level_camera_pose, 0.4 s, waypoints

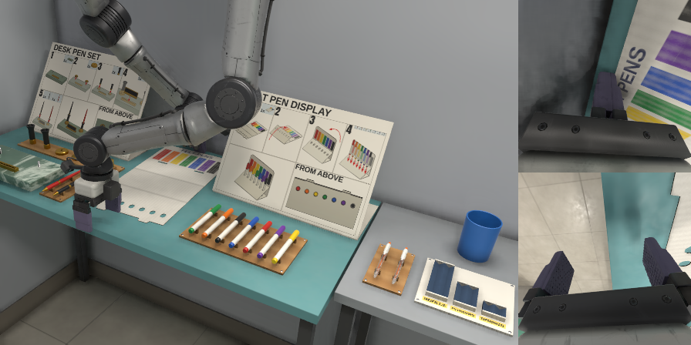R -324 644 970, -2 100 -5, 37 5 93, 94. L -139 674 1435, 16 91 39, -34 42 -84, 0. Base. Camera 689, 3 46 89, 100 -7 0
R419661492498600495537505593094 L465668609516591539466542416000 B500500500

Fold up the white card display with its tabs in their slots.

L463669604507598517464518409000
